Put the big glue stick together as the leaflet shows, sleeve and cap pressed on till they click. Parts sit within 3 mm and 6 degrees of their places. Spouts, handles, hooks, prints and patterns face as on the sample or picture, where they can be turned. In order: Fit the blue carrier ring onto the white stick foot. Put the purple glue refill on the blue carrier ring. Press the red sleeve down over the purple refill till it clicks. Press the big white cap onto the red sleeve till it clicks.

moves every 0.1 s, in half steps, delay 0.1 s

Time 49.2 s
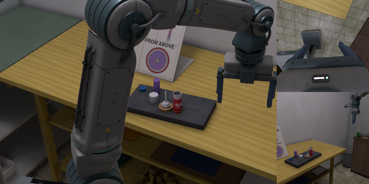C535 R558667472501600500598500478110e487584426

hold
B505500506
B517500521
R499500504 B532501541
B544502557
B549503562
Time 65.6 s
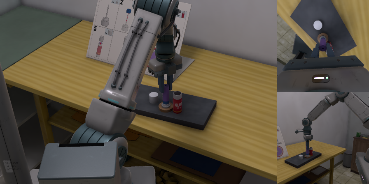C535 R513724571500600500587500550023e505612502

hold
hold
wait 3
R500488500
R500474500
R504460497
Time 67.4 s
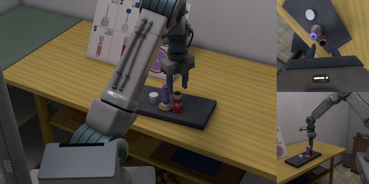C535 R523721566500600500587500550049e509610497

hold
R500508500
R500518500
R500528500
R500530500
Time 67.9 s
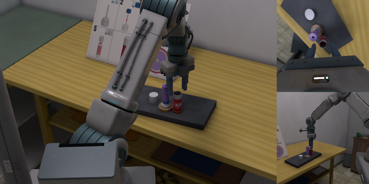C535 R523724566500600500587500550049e510612498

R500526500
R500518500
hold
hold
hold
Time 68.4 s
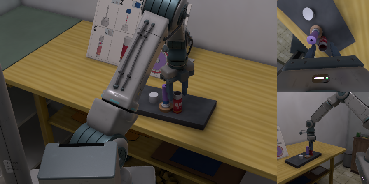C535 R523728566500600500587500550049e510613500

R500500500500500500472
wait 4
R500500500500500500490
hold
hold
R500484500
R500466500
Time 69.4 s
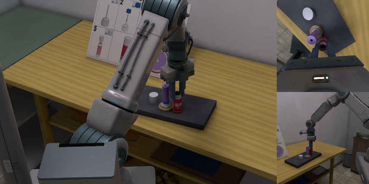C535 R523727566500600500587500550028e510613499

R500434500
R500414500
R500406500
R498416500
R491434505
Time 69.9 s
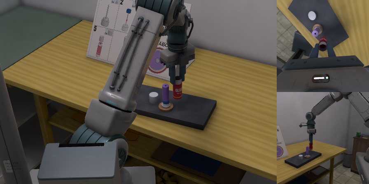C535 R523708566500600500587500549028e506605492

R481450510
R461470519e486494500
R450486526
R457500522
R474504515
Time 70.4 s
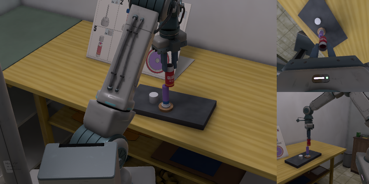C535 R514701571500600500587500550028e502603493

R489504507
hold
hold
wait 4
R500506500
R500514500
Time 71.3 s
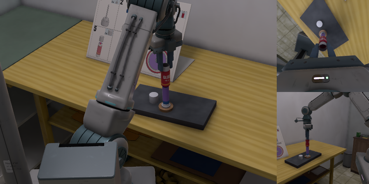C535 R513701571500600500587500550028e502604493

R500518500
R498516500
hold
hold
hold
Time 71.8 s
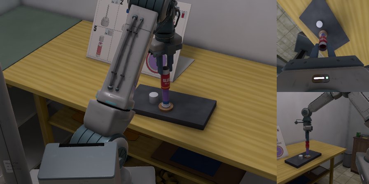C535 R512705571500600500587500550028e502605495

R502514500
R502530500
R500550498
R500556500
R500556500
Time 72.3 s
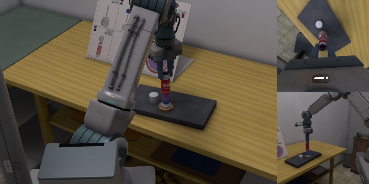C535 R513713571500600500587500550028e504608498

R500548500
R500538498
R500530498
R500538500
R500546500
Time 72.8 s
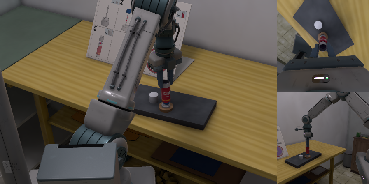C535 R512719572501600501587499550028e504610500

R503556496
R503562494
R503570494
R503504506500500500500
hold
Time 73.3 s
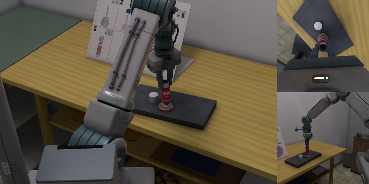C535 R512723572500600500587500550028e505612502

R503478510502500498500
hold
R501468510500500498500
R501466510
R501472508
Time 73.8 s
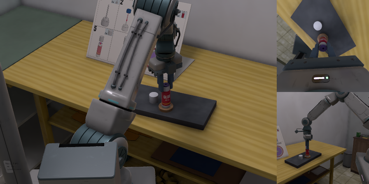C535 R513720573500600500587500549028e504611501

R500492500
R500488500
R500486500
hold
R500496500
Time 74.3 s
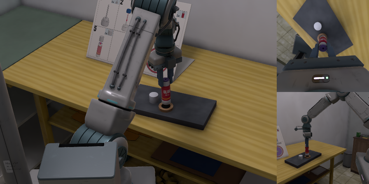C535 R513718573500600501587499550027e504610500

hold
hold
hold
hold
R499504496
R499510490
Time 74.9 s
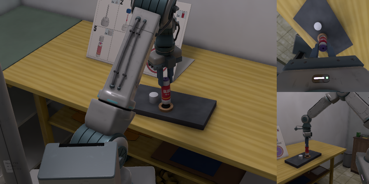C535 R513718573500600501587499550027e504610500

R499514492
R501514496
hold
hold
hold
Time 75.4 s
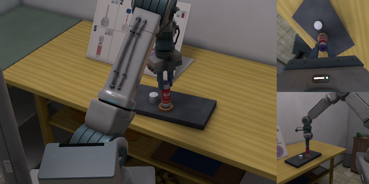C535 R513720572500600501587499550027e504610500

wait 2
R500502500
R500504500
R500506502
R498504502
R498506502
R500506500
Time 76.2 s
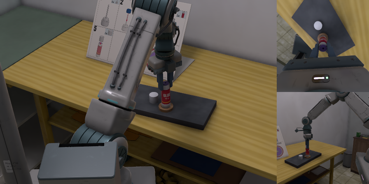C535 R512721572500600501587499550027e504611501

R502506500
hold
hold
hold
R500502500
R500506498
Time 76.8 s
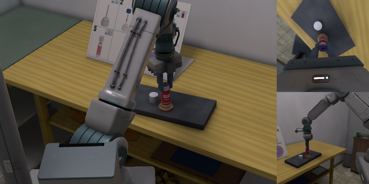C535 R513723572500600501587499550027e504611501

R500508498
R500506500500500500522
R500504500
hold
hold
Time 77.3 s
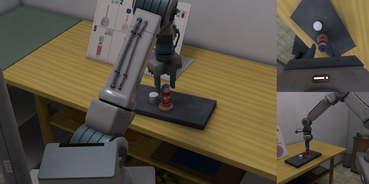C535 R513724572500600501587499550049e505612502

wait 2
R500488500
R500474500
R496466503
R491470509
R474484527
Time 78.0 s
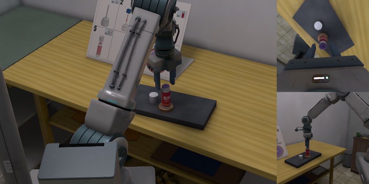C535 R512718572500600501587499550049e503610500

R462504543
R455534548
R462556543
R474564529
R486558516
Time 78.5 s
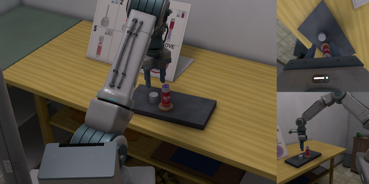C535 R503727582500600501587499550049e500618510

R495544505
R498528502
R500512500
hold
hold
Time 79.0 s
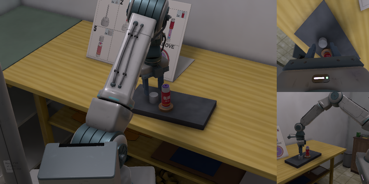C535 R502733583500600501587499550049e500621513

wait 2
R500510500
R500520500
R500532500
R502534500
R502528500
